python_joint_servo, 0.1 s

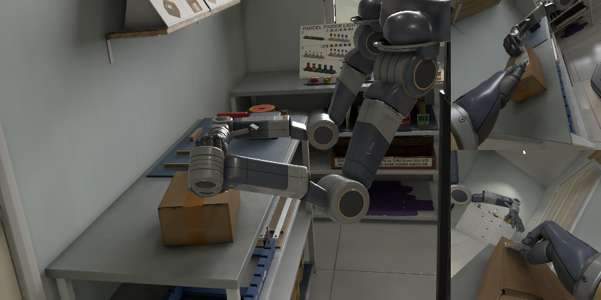R joints -2 35 4 56 87 -88 -82, 534 25 141, -2 79 -62, 12 61 78, 0, tips 16 40 124, 23 49 125, 4 52 125, -12 47 120, -27 49 109. L joints 35 43 -13 70 63 -111 -80, 507 265 122, 4 -21 -98, -20 96 -21, 30, tips 55 -104 74, 27 -144 97, 5 -153 102, -17 -145 97, -40 -123 85. Torso joints 547. Base. Camera 317 1367 668, 13 -93 -33, -99 -10 -11
right.servo_j([-0.038, 0.616, 0.067, 0.986, 1.511, -1.531, -1.438])
right.gripper.move(0.000)
right.move_thumb(0.016, 0.040, 0.124)
right.move_index(0.023, 0.049, 0.125)
right.move_middle(0.004, 0.052, 0.125)
right.move_ring(-0.012, 0.047, 0.120)
right.move_little(-0.027, 0.049, 0.109)
left.servo_j([0.606, 0.747, -0.223, 1.215, 1.093, -1.941, -1.390])
left.gripper.move(0.030)
left.move_thumb(0.055, -0.104, 0.074)
left.move_index(0.027, -0.144, 0.097)
left.move_middle(0.005, -0.153, 0.102)
left.move_ring(-0.017, -0.145, 0.097)
left.move_little(-0.040, -0.123, 0.085)
torso.move(0.547)
base.move(0.000, 0.000, 0.000)

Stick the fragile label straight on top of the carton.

right.servo_j([-0.038, 0.616, 0.066, 0.987, 1.510, -1.531, -1.436])
right.move_thumb(0.019, 0.056, 0.118)
right.move_index(0.020, 0.038, 0.119)
right.move_middle(0.004, 0.046, 0.123)
right.move_little(-0.027, 0.050, 0.109)
left.move_thumb(0.055, -0.104, 0.075)
left.move_index(0.027, -0.143, 0.096)
